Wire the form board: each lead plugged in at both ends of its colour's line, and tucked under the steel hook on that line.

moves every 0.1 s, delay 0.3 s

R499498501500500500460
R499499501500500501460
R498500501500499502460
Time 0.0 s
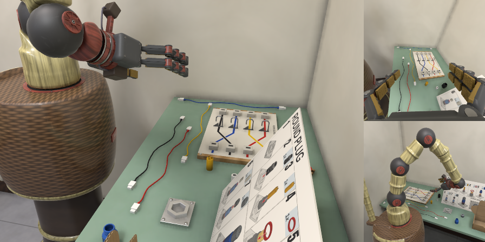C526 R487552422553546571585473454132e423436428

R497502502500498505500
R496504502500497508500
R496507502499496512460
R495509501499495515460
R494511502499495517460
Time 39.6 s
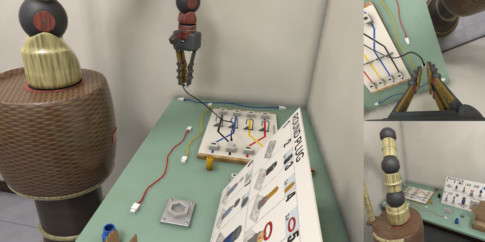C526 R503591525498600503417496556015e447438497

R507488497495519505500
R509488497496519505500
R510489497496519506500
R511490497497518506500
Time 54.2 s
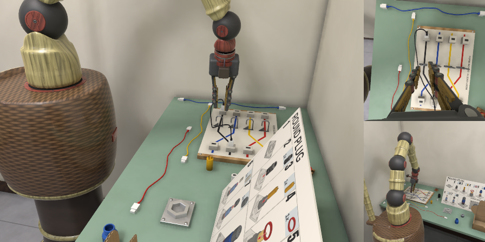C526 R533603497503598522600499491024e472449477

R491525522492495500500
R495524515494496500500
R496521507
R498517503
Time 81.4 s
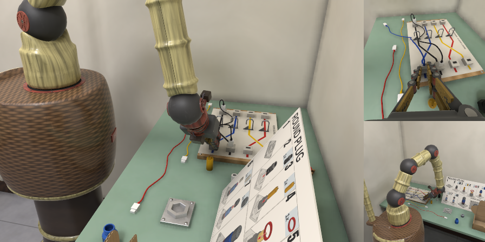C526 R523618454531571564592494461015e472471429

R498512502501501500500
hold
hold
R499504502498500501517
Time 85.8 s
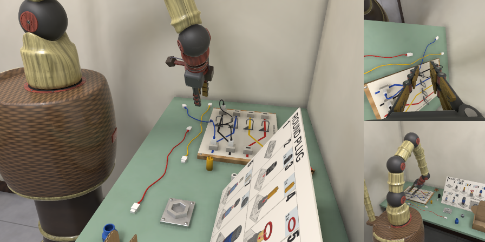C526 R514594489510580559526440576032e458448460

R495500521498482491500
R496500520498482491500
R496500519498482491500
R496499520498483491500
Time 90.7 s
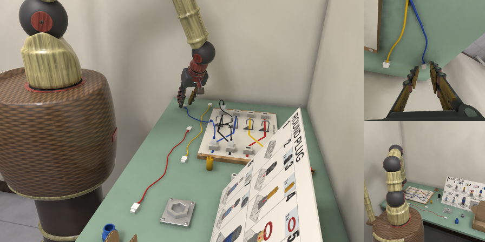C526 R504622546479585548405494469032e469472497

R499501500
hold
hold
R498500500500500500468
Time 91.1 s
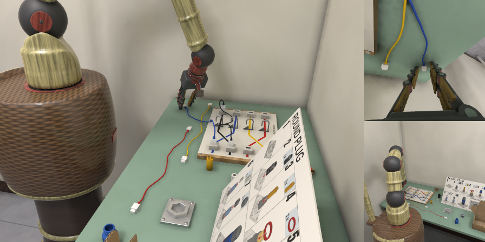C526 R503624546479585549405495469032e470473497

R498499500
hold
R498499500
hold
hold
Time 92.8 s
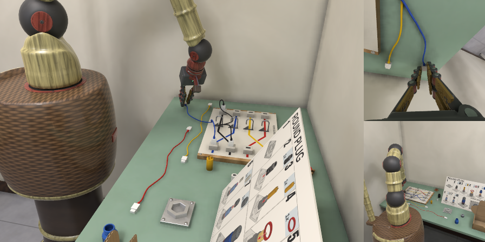C526 R504620545484586548403494477015e467469497

R502485496492518500500
R504484496492518500500
R504484495492518501500
R504482495493518501500
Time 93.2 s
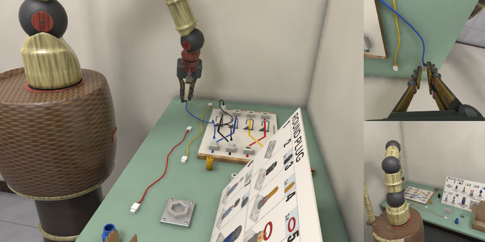C526 R504615543495591541400495500015e460461497

R504481496493518502500
R505481496492519502500
R505481496492519503500
R505481496493519503500
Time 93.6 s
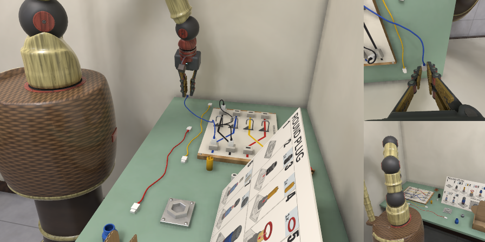C526 R506608542504595531404495527015e455453499

R505481495493518504500
R505480495493518504500
R505480495493519505500
R504480496494519505500
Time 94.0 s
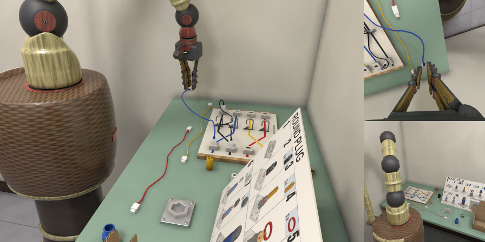C526 R509601540507598520414495552015e454445502

R505481496494519505500
R505481495494519505500
R505482495495519506500
R506482495496519506500
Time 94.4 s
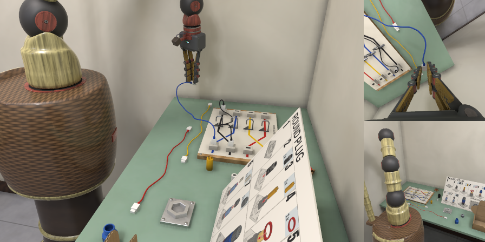C526 R511593539504599510431496572015e453440504

R507484494496519507500
R509485493496518507500
R510487492497518508500
R513488492498518507500
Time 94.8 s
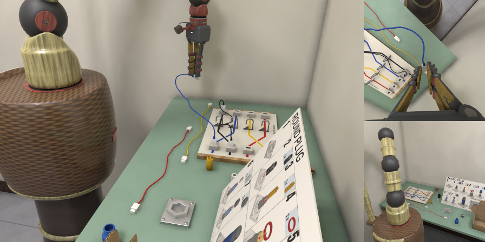C526 R513586537497600502453496588015e453439504

R513489492498519507500
R513490491498518507500
R513490491498518508500
R513490491499518508500
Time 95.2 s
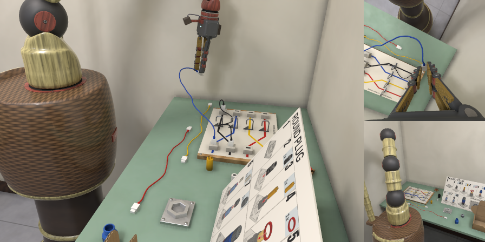C526 R518582534486599500478496597015e457441503

R514490492500518508500
R514490492501519507500
R514492491501519507500
R513494491502518507500
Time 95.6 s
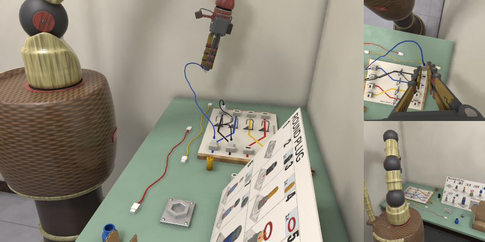C526 R525578531476597503504498600015e464444501

R513496491502518507500
R513499491503518507500
R513503492503518507500
R512506491504518507500
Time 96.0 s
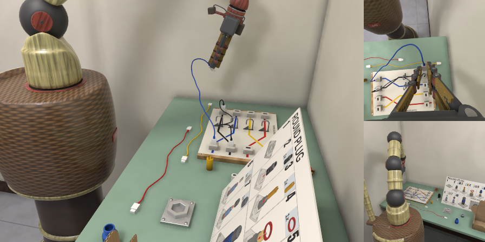C526 R531576528467594513530498595015e470448497

R512507491504519507500
R512508491504519506500
R512508491505519505500
R512508491505518505500
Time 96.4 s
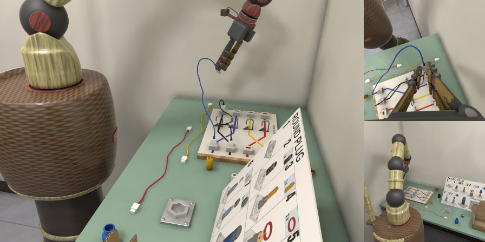C526 R536578525463589526554498584015e477453492

R513508491506518505500
R513509492506518505500
R512510492507519504500
R511509493507519503500
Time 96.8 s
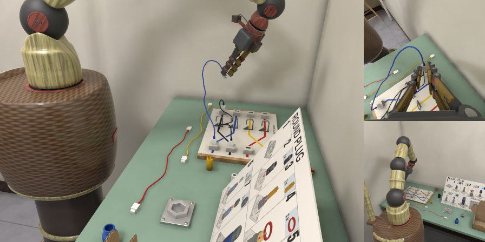C526 R542581521464584541574499567015e483458485

R509509493507519503500
R507510494507518503500
R506512496507518503500
R504512498507519502500
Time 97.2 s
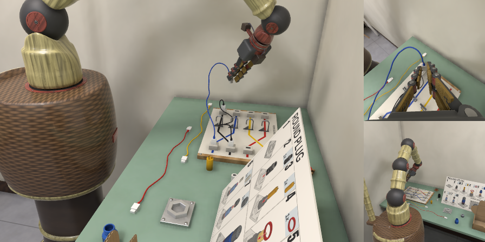C526 R548586519472577558589498545015e487463478

R502513498507519501500
R501513498508519501500
R501514498508518501500
R501514499508518500500
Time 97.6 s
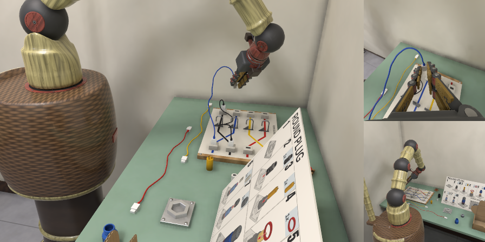C526 R550592517486570571598499520015e488466472

R501515499507518499500
R500515499507517499500
R500516499506515499500
R500517499505511499500
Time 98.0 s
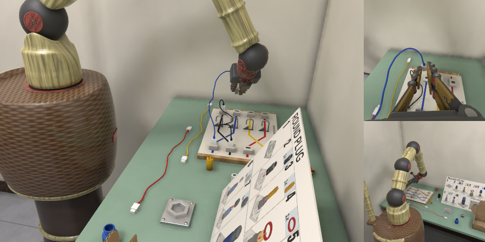C526 R551599517507560580600499491015e489469467

R500516499503508499500
R500514499502506499500
R499512499
R499508499501501500500
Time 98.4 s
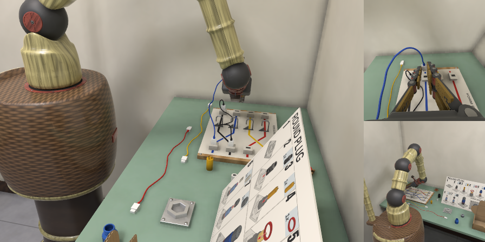C526 R552605517521554581597500475015e490473466

R499505499
Re512501499
hold
hold
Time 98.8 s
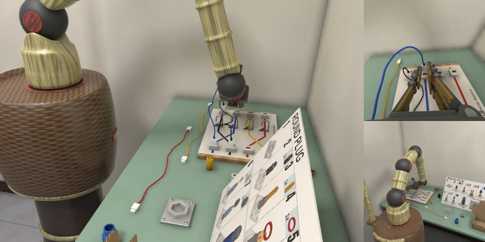C526 R552610517524553581596500471015e492478465

hold
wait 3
R498503498500501500500
R497507497
R497508498
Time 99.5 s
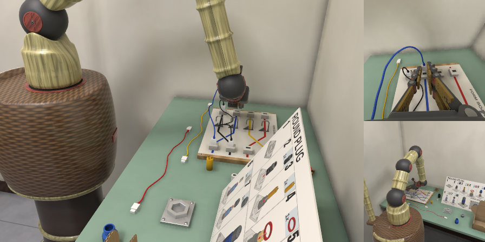C526 R552611517524553581596500472015e493479465

R499506499
R500504500
R500502501
R499501501
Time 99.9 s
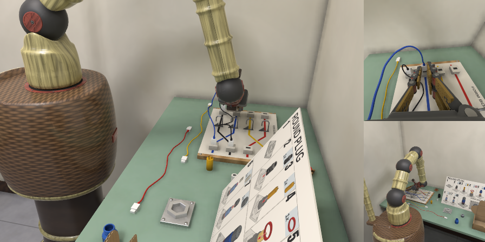C526 R552614516525553581596500471015e493480465

R499501501
hold
R499500500
R499500500
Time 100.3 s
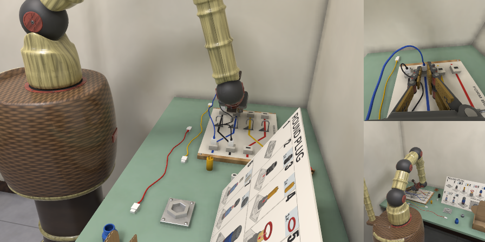C526 R552616517525553581596500471015e494482465

R499500501
hold
R499500501
hold
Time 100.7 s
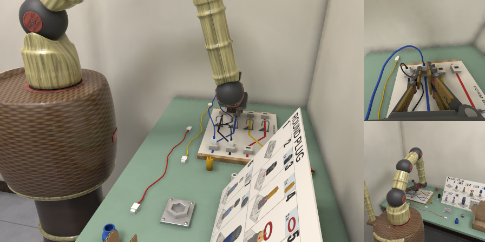C526 R552616517525553581596500471015e495483465

hold
R500500500
R501501500
R501501500500501502500
R501500500501503503500
R500500501501503503500
R499500501500502502500
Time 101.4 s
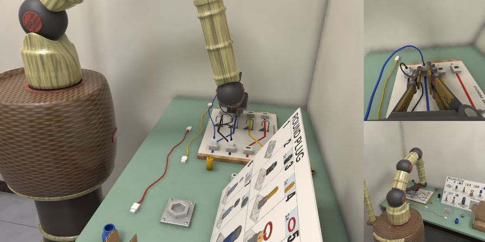C526 R552616517525553581596500471015e495483465

R497500501
R496500501499500499500
R496500502499498496500
R496501502498495494500
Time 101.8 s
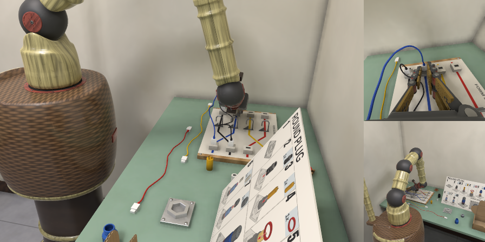C526 R552616517525553581595504468015e495483465

R497501502498495495500
R498502501499497497500
R499502501500500501500
R500503501501502504500
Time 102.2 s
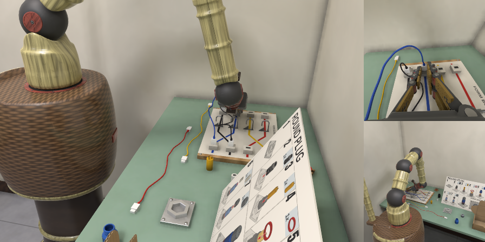C526 R552616517526553581596498471015e494483465

hold
hold
hold
R499503502495500501500
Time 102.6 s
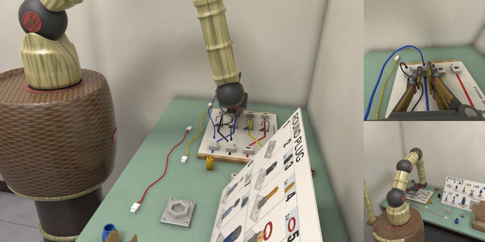C526 R552616517525552582596500471015e495484465

R499504502491500502500
R499505501488501503500
R498507500486501503500
R498509500485500504500
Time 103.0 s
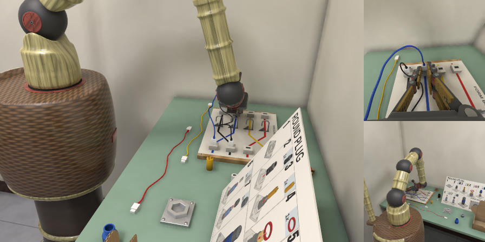C526 R552617517524555580596499471015e495483465

R498510500485500504500
R498511501489500503500
R498511501
R498512501500501501500
